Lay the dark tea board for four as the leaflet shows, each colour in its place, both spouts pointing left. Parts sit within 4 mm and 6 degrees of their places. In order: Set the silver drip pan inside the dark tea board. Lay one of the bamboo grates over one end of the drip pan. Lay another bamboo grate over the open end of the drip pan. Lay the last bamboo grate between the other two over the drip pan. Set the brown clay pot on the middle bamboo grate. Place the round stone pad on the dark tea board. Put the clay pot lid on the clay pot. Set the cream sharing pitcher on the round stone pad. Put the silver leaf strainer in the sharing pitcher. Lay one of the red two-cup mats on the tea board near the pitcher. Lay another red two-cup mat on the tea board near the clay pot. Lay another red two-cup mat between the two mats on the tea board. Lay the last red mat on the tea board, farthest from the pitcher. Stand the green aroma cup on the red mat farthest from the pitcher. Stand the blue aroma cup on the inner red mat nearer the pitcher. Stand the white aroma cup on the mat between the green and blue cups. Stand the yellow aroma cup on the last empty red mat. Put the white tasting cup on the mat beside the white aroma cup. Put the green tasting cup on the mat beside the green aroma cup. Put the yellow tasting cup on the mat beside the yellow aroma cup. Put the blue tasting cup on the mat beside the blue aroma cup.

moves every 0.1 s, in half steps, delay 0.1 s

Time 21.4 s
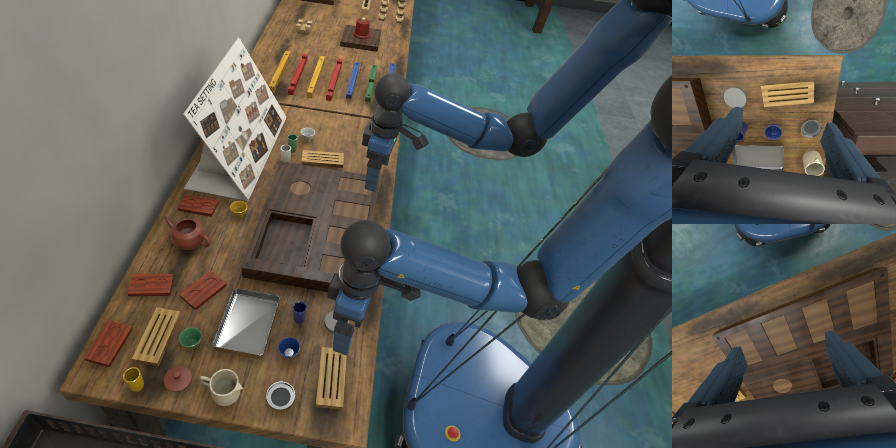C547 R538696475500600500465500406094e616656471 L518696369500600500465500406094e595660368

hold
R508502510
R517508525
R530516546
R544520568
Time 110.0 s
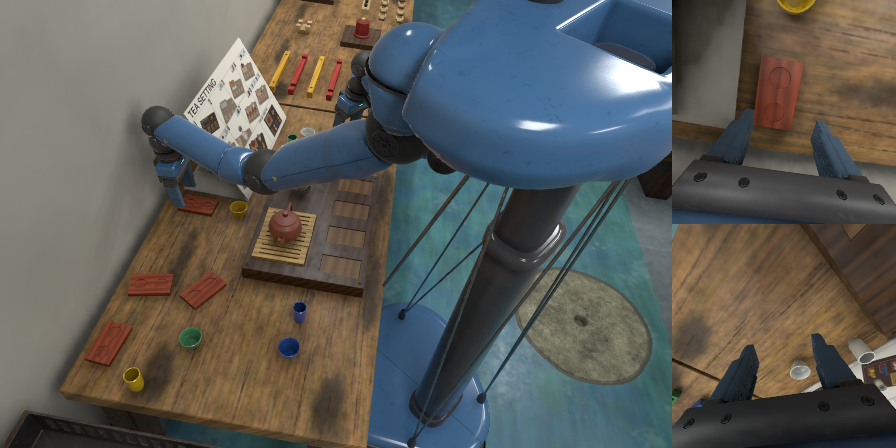C547 R522719552485598511429497429064e587698502 L415735489512599498482500402069e474671446

L507546514
L503528507
L500514500
hold
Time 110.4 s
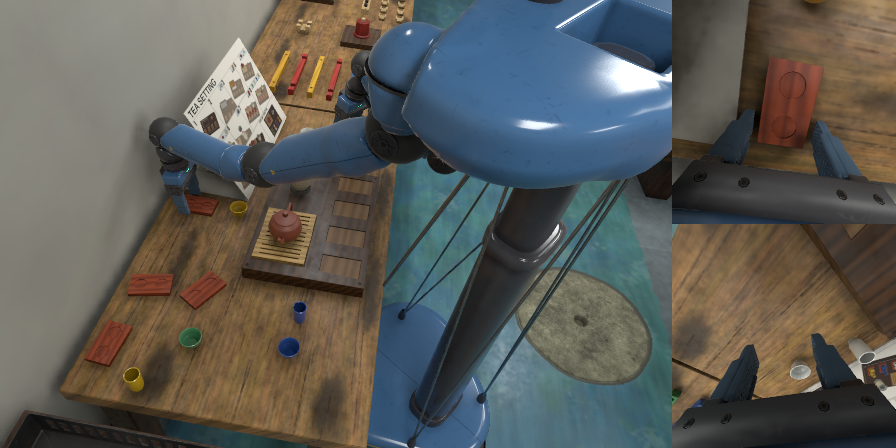C547 R522719552485598511429497429064e587698502 L416744492512599498482500402069e473669449

hold
L500498500500500500481
L500500500
hold
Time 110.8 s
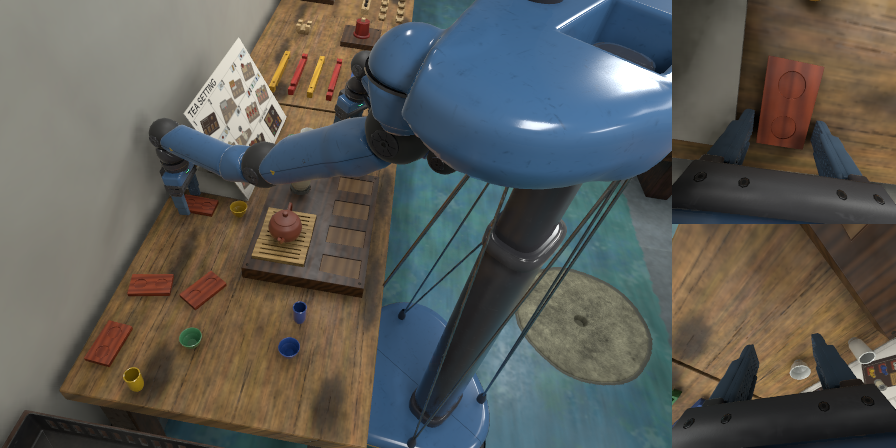C547 R522719552485598511429497429064e587698502 L416744492512599498482500402068e473669449

hold
L500500500
hold
L500500500500500500492
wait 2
R500482502504500507500 L499490496502500500500
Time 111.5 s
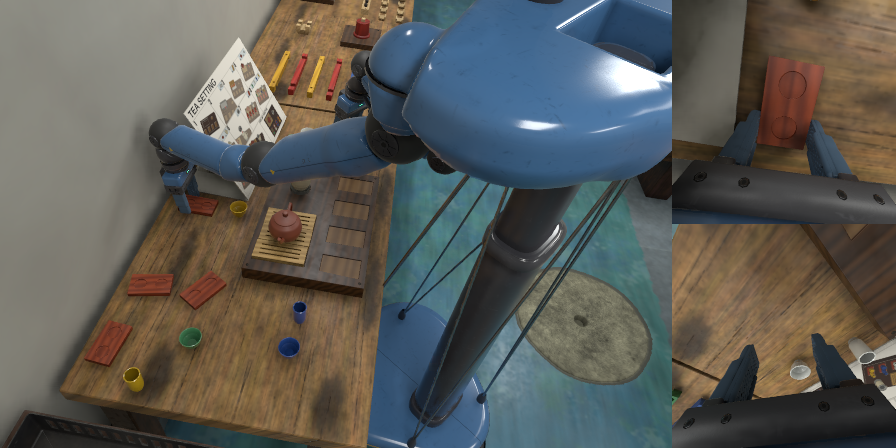C547 R522719552485598511429497429064e587698502 L416744492512599498482500402056e473668449

R497466503509500512500 L496478489504500501500
R495460503511500513500 L492462471508500500500
R496462501510500511500 L494446455514498501500
R498476500504500507500 L513436454516498502500
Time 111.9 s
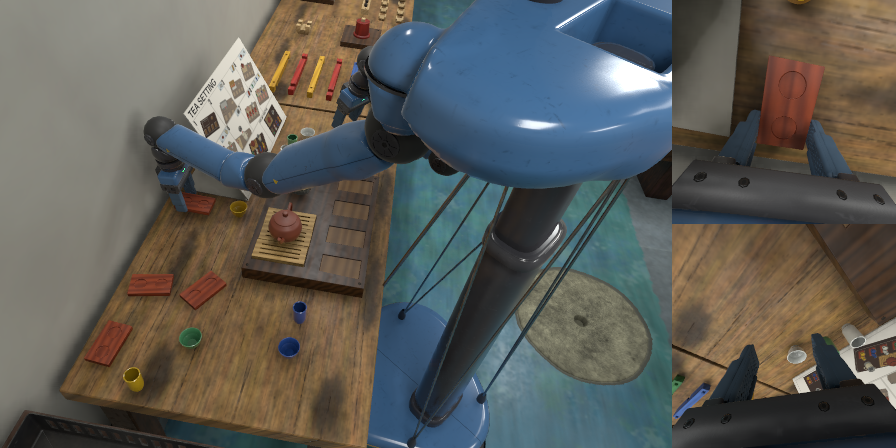C547 R521712553477596517430496429064e588699501 L415738488511599503482505402056e475673445

L536428461516500500500
L561432486517500506500
L586440512518500512500
L599452532515500514500
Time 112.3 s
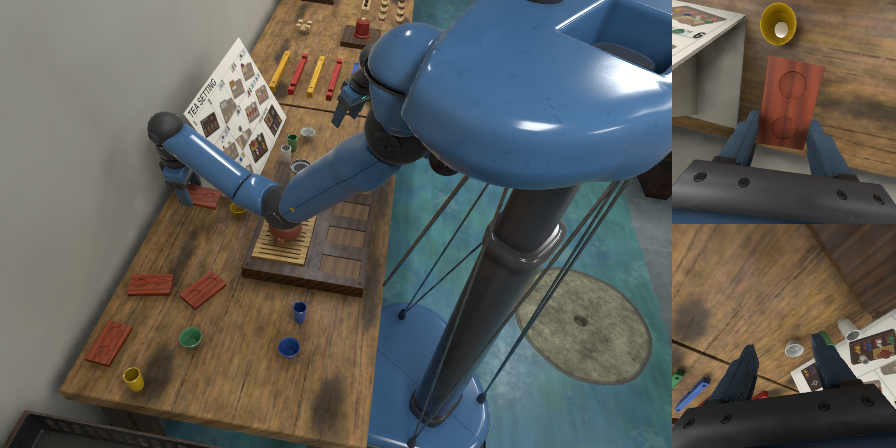C547 R521710553475595518430496429064e588699501 L424723482507598516482517403056e485685435

L603460543515500516500
L604466547515500514500
L604466547517500508500
L604466547515502506500
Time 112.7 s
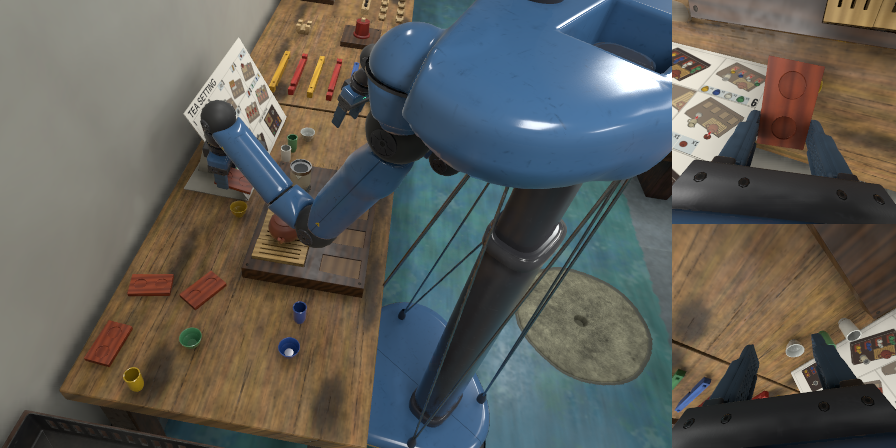C547 R521710553475595518430496429064e588699501 L447714491495596527480526406056e503695431

L606466548514502503500
L608464548515502499500
L608464546513502497500
L611472545512502495500
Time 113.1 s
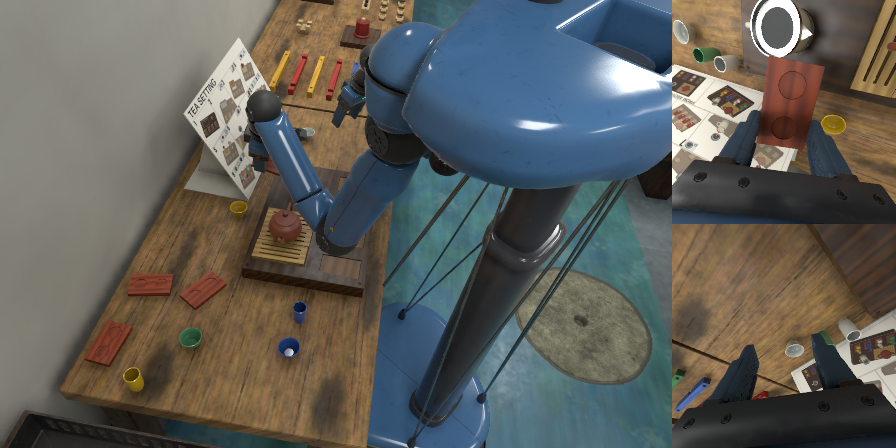C547 R521710553475595518430496429064e588699501 L470706501493592538478535409056e514699429

L613480543510502492500
L616494540505502489500
L617512534499502487500
L615532525493502486500
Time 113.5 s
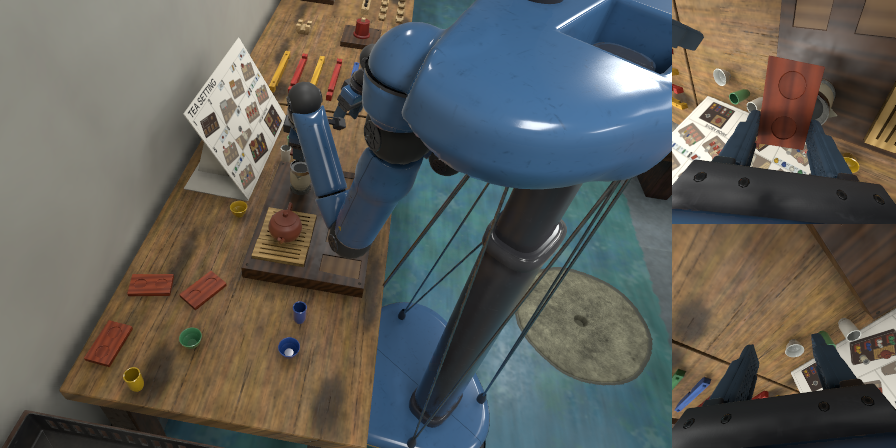C547 R521710553475595518430496429064e588699501 L495703509499591542479541411056e521700428

L611548518487502485500
L600560511482500488500
L589568505480500491500
L568558500477500493500
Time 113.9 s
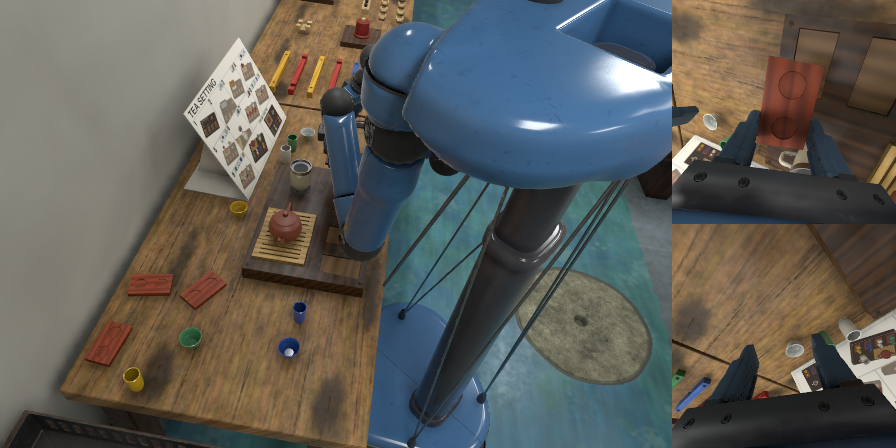C547 R521710553475595518430496429064e588699501 L518714512507595532482533407056e527701427

L542538496477500494500
L521518497484500496500
L506506499494500499500
hold
